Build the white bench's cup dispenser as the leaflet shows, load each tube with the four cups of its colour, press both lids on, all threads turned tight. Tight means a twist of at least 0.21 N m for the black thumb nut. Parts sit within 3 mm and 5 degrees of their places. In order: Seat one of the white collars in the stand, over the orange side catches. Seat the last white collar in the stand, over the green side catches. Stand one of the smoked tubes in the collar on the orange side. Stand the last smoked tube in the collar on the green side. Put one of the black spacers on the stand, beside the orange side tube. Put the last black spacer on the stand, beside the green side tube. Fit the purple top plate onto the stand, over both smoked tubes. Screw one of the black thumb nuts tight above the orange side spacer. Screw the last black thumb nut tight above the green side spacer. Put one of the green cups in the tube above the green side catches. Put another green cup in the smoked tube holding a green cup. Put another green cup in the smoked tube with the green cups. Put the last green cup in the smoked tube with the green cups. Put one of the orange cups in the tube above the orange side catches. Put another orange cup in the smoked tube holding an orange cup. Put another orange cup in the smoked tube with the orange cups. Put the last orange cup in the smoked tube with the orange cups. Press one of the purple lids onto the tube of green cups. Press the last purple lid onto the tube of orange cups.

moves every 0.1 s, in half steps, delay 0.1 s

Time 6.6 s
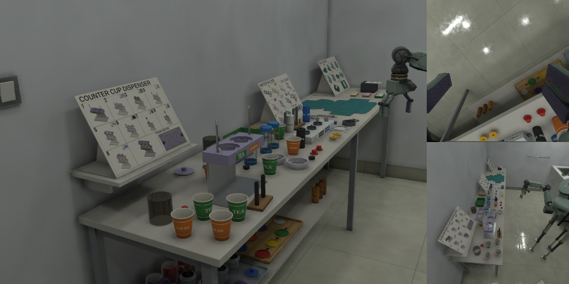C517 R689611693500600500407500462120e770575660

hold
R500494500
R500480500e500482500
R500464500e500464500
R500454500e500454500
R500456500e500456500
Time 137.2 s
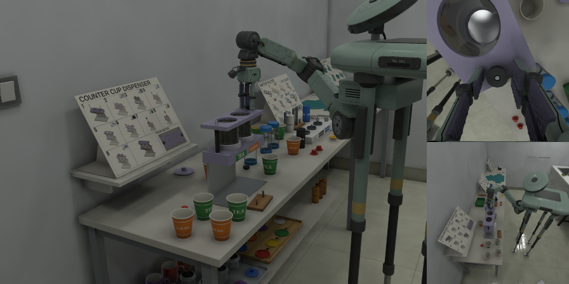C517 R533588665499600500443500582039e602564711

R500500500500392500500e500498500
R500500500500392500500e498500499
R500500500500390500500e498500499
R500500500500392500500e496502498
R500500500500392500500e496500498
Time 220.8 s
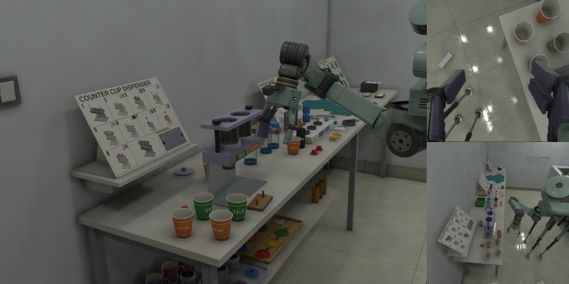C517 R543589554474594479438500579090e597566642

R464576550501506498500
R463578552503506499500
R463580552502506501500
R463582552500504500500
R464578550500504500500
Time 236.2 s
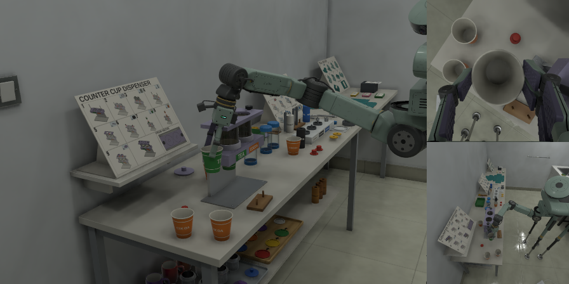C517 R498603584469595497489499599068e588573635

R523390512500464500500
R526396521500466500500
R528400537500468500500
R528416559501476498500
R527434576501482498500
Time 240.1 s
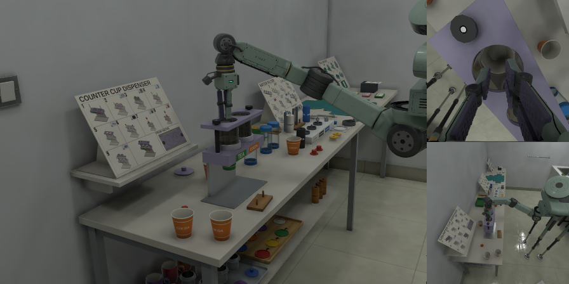C517 R510587628500600500464500593016e592565635

R500502500501602498500
R503516499500566494500
R504534500500524489500
R505550498498504484500e489516495
R506558496497500481500e486514492
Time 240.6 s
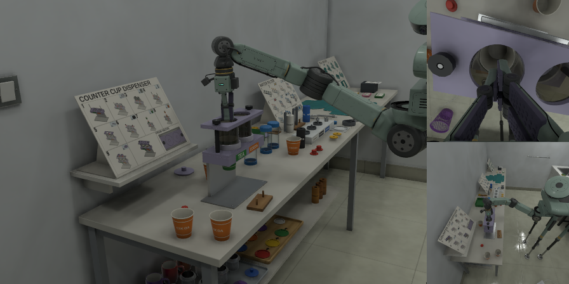C517 R511590628504600500531499595000e591565634

R509560495498500480500e484510487
R508556497498498480500e485508483
R505542498497498486500
R503530497499500493500
R503522499
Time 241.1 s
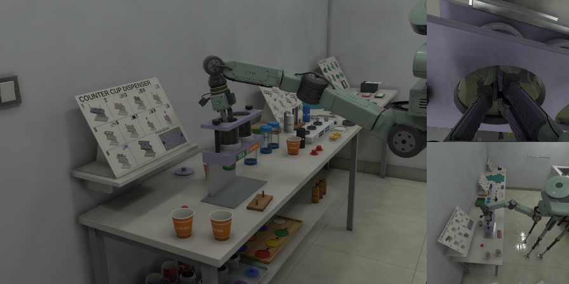C517 R513604627520598498530496595000e587568631

R500516500
R500510500
R500502500
R500486500
R497470501501500503500
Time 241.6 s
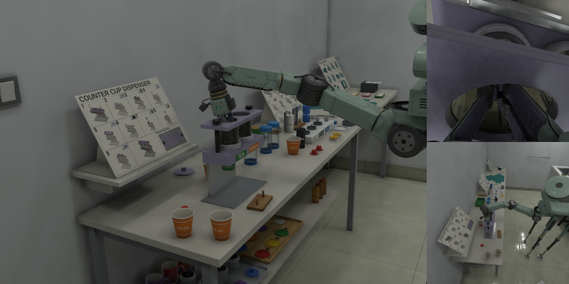C517 R513608627522598497531496595000e587570632

R495450502502500512500
R492436503502500520500
R491428505503500525500
R492434503503500523500
R494448504503500519500
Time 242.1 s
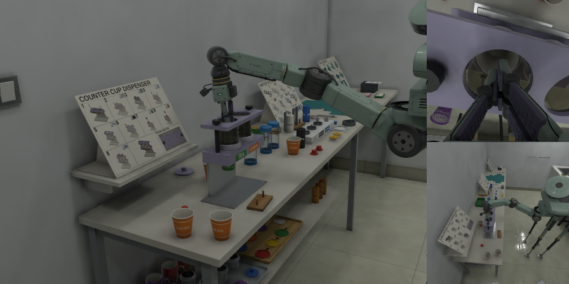C517 R512595628510600499531498595000e591563632

R495464502501500513540
R497482503502500510540
R500492500502500510540
R500496500505500515540
R499494502506500522540
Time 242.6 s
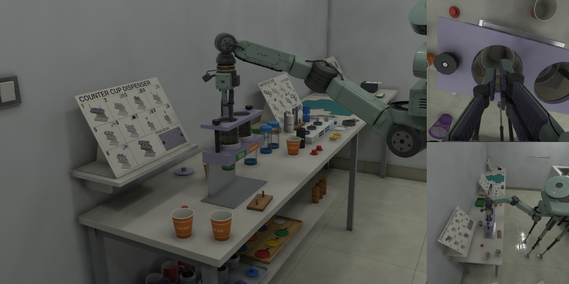C517 R510587628497600501531500595009e596558635

R500492500508500527540
R500492500508500527540e549504544
R501492498507500525540e533520542
R500494500507500520540e522526535
R500496500505500515500e513522525
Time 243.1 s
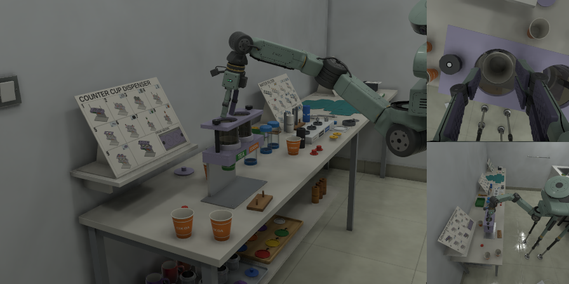C517 R510585628475597508531500595053e607558645

R500496500502500510500
Re501510507
hold
hold
R496494488500500500506
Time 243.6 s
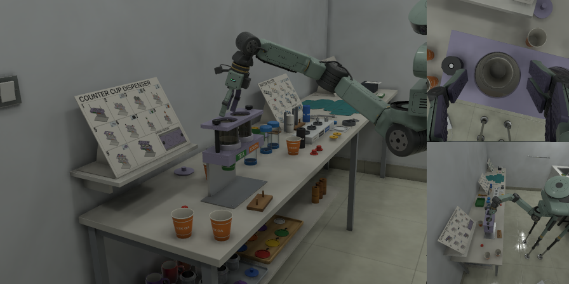C517 R511584628467594511531500595084e609562649

R490484472
R482480445
R475482420
R470484405
R467488402499500497500e438506442
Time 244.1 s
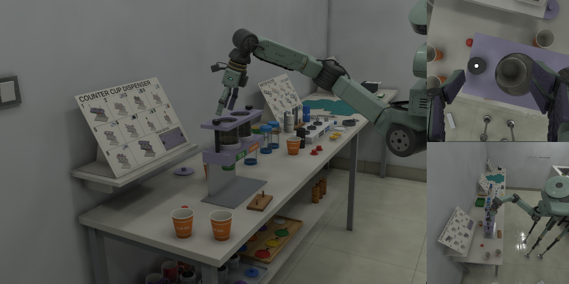C517 R507580618468594511531500595090e604559643

R462506398e431520441
R459530401
R460548414
R460560419500498500500
R459574427
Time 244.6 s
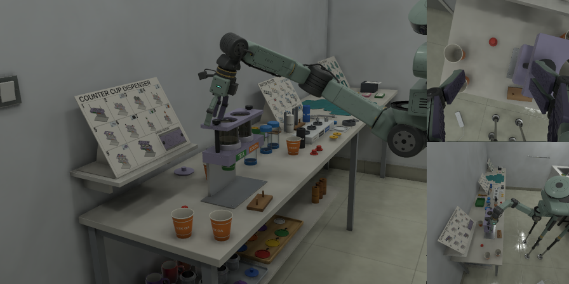C517 R497584592469595510531500595090e588562628

R460580434
R462584439
R465586444
R466588447
R466588447498498499500
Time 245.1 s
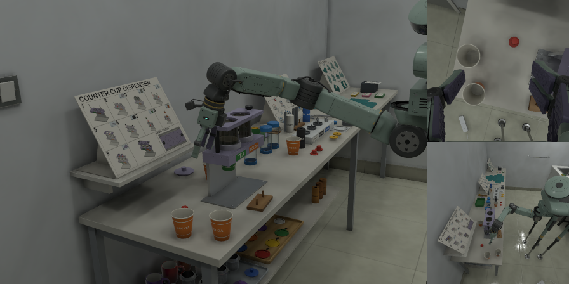C517 R487605575469595510530500595090e578571618

R464590446
R466588447
R469584448500500500500
R473578454
R481560473
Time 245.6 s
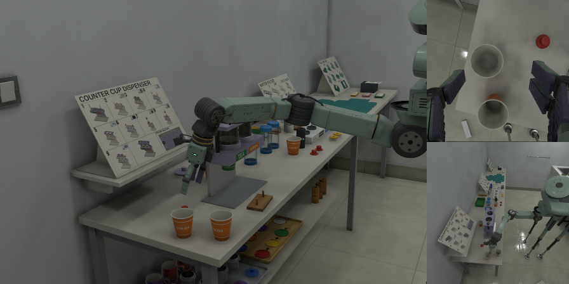C517 R478629561471595509530500595090e570583605

R488542488
R493522497
hold
hold
hold
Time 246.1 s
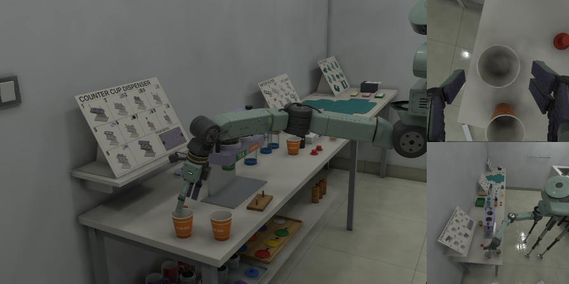C517 R475639557470595509530500595090e568588601

hold
R497512503
R494526504
R490540504
R488544504
R490540504
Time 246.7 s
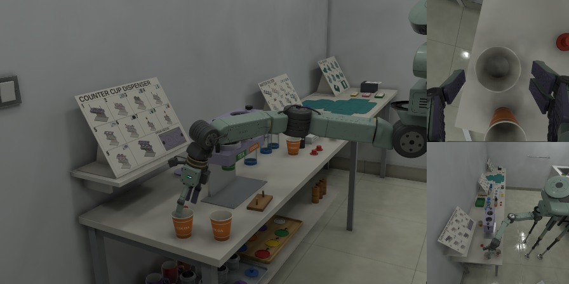C517 R474643557470595509530500595090e568590601

R492528503
R495512502
hold
R500500500
R500500500500500500471
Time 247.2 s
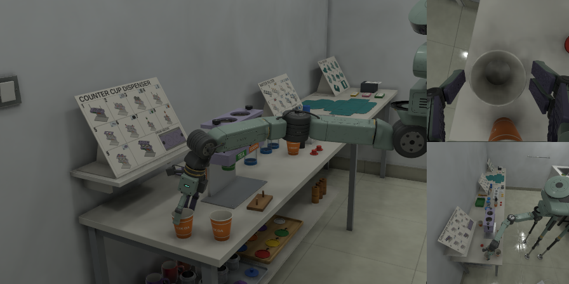C517 R472649558470595509530500595090e567593600

hold
hold
hold
hold
hold
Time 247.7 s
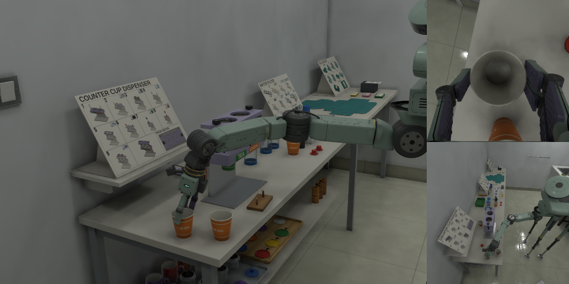C517 R472649558470595509530500595072e567593600

hold
hold
hold
R500502500500500500504
hold
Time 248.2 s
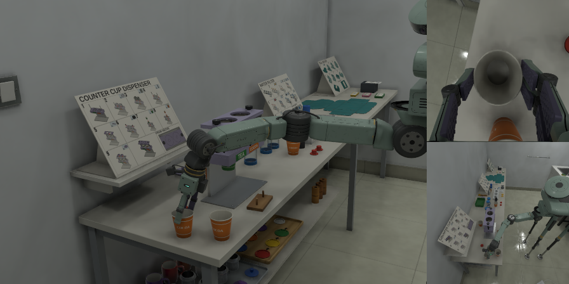C517 R472649558470595509530500595063e567593600

hold
hold
hold
R507478499
R514456497500498500500
R527430503500496500500
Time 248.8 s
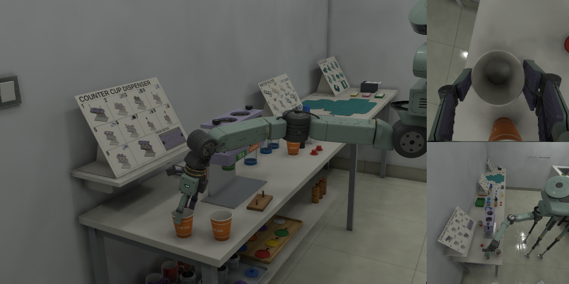C517 R473648558470595509530500595068e567593600

R538418512498492499500
R551414530499488497500
R557416539501484498500
R562418545501480498500e539464574
R562418545501480498500
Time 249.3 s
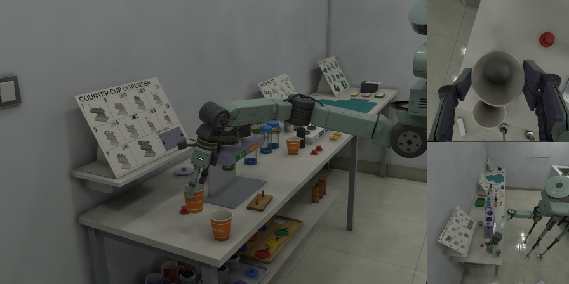C517 R483628563469595507521500598068e573581613

R561416547501480498500
R562416545499480497500
R562418545499480497500
R559420546501480498500
R558420548501480498500
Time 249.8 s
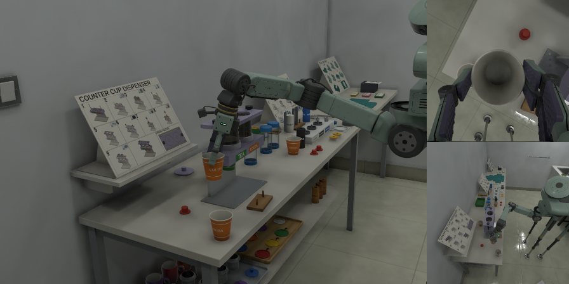C517 R499606574469595501503500600068e585572630

R558418552498480499500
R559420557499480497500
R557424560501480498500
R552428567501478498500e544490535
R549432576500478500500
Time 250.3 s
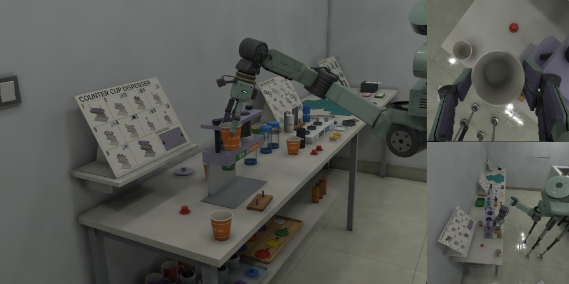C517 R515585588469595496485500599068e598565642

R541442584501478498500
R533452592501478498500
R522468600499480497500
R511482610500480500500
R502494611500482500500
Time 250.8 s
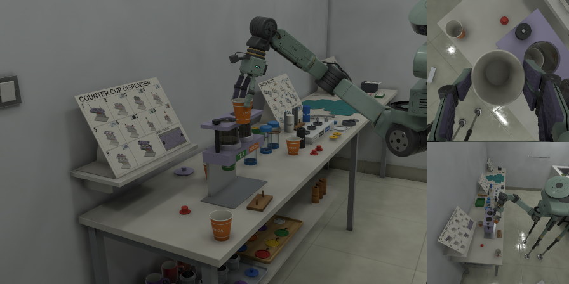C517 R525571611471595490466500594068e609564650

R500498610501484498500
R498500610500488500500
R498506610502490501500
R499524592
R497542570
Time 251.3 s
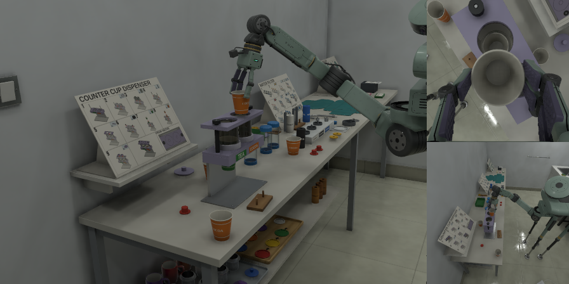C517 R525570640472595485453500588068e613567654

R497558540e517524522
R498566514e524528525
R500558500e519524521
R501542498500500500500e514520514
R500522500
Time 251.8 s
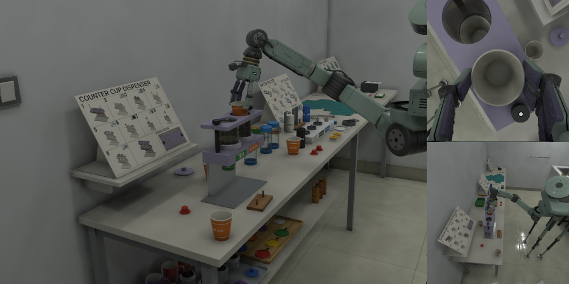C517 R524584650472595486453499588068e618574660

hold
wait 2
R500500500
R501500503
R500500504
hold
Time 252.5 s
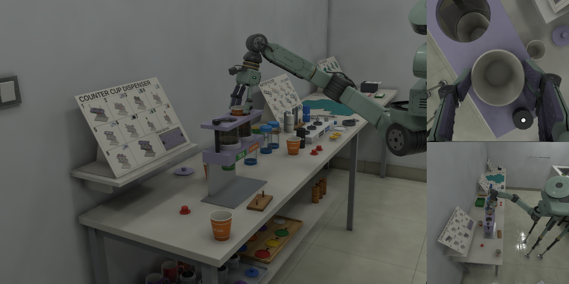C517 R524587650473595486453500588068e619575661

hold
hold
R500500500499500502516
hold
hold
hold
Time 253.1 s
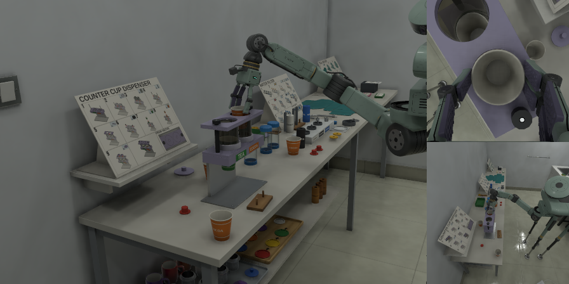C517 R524587650472595485453500588072e619575661

hold
hold
hold
hold
R503490486
R509482469
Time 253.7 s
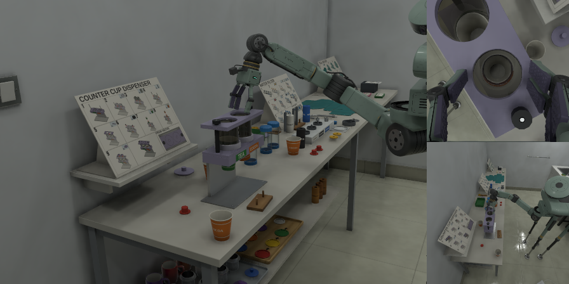C517 R524587650472595485453500588084e619575661

R515484437
R520494411501498498506
R521500396
R520500389498498499500
R519500391498498499500
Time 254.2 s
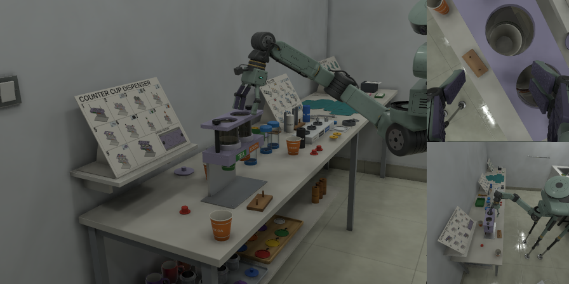C517 R528585632472595486452499588090e620573661

R516504388498496499500
R507516388
R496530394498496499500
R486544399
R477554404
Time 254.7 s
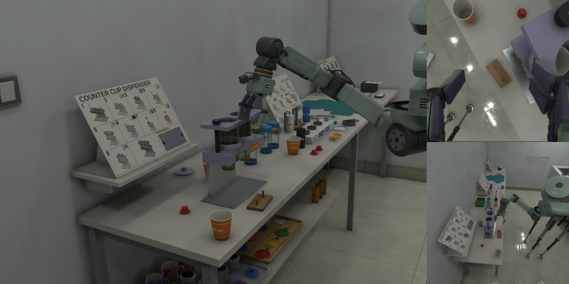C517 R531589601473595485450500586090e615571657

R471564412500498500500e446520473
R468568420500496500500
R462574424
R460574429
R457576432498498499500
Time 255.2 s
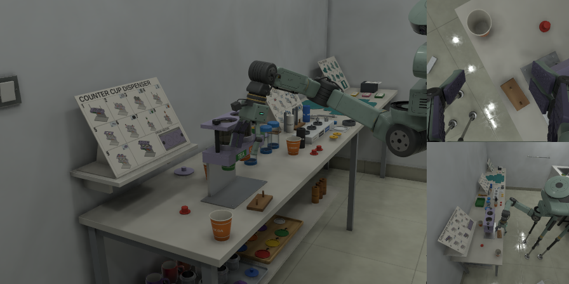C517 R522607579474595484448500585090e601576650

R456580434
R456580434499498502500
R458578435
R459576438499498502500
R461572443
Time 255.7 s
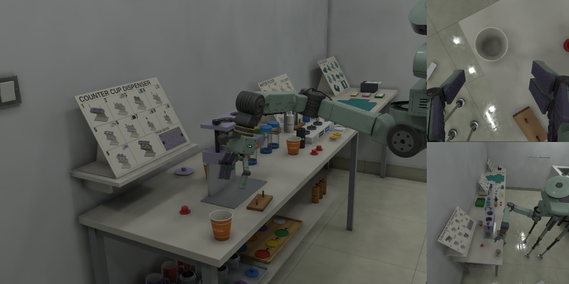C517 R511627561475595484446500584090e587583639

R470556462
R480540481
R490522494
hold
hold
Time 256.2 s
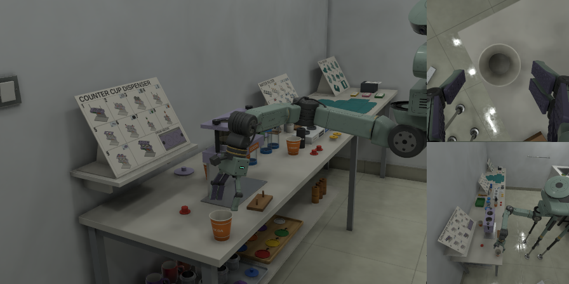C517 R506639554475595483446500584090e581589632

hold
R496512500
R491526501
R488540497
R487544495
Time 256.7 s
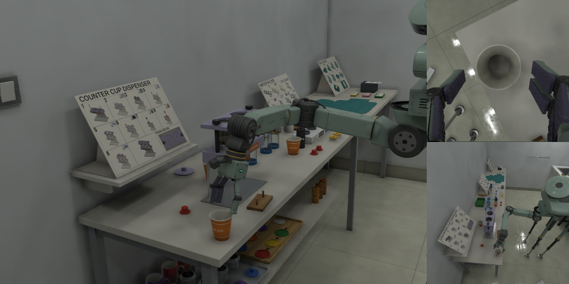C517 R505642554474595483446500584090e580591631

R490538494
R492528494
hold
R498504499
hold
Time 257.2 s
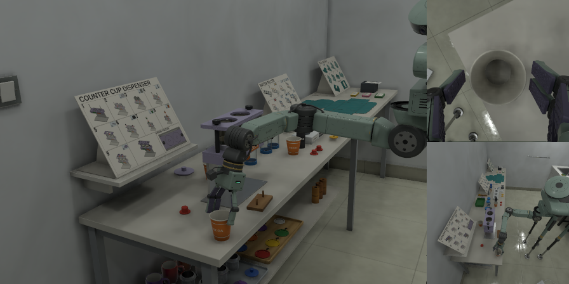C517 R502649552474595483446500584090e579595630

R500500500500500500471
hold
hold
hold
hold
hold
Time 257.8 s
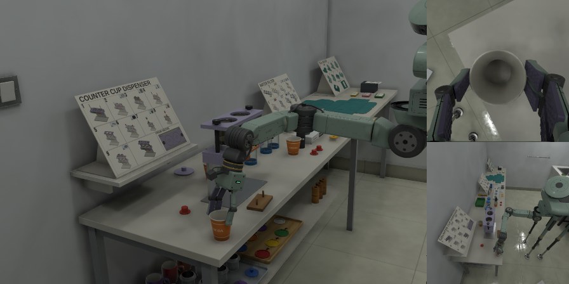C517 R502649552474595483446500584074e579595630

hold
hold
hold
R500502500502500501503
hold
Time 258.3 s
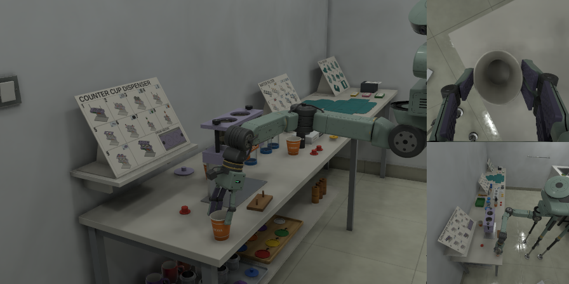C517 R502649552474595483446501584064e579595630

hold
hold
hold
hold
hold
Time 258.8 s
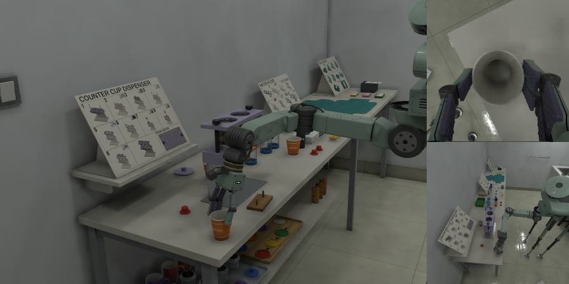C517 R502650552474595484446500584068e579594630

R507478505
R513456510
R521432524500498500500
R525420539e527470533
R532416554
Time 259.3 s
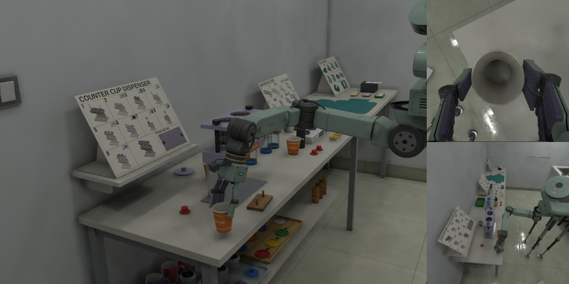C517 R505641555474595484446500584068e581590632

R533416566498498499500
R534416570500496500500
R533416568
R532416563501498498500
R532412563501498498500
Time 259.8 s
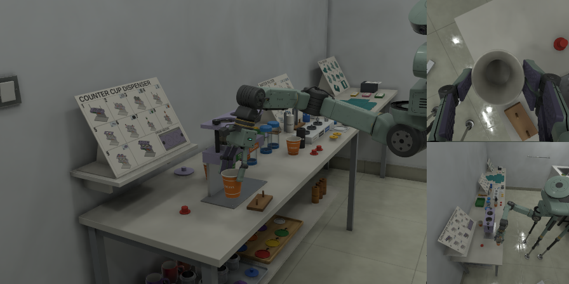C517 R513619571474595483444499583068e592582643

R530414562501496498500
R530412562
R530412562
R530412564500498500500
R528416568
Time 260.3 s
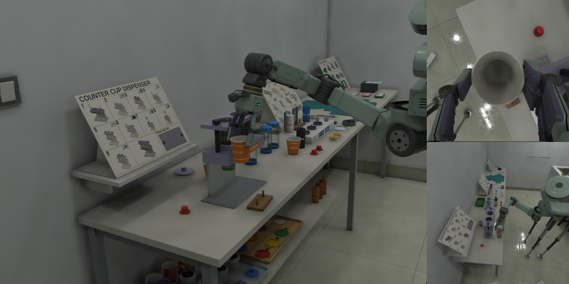C517 R522596587475595483442499582068e603572650

R526420573501498498500
R522428578501496498500e527482509
R517436585
R510448595
R505458604500498500500
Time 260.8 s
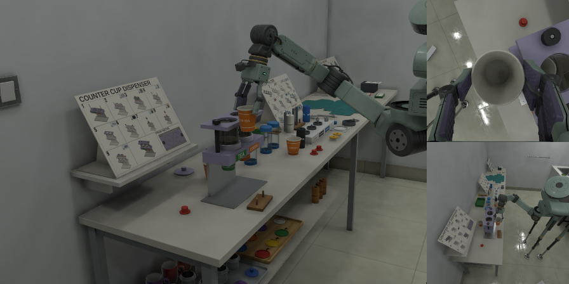C517 R528576607475595482440500580068e611566653

R497476607
R490492608
R483504610
R481510609503500499500
R483524593
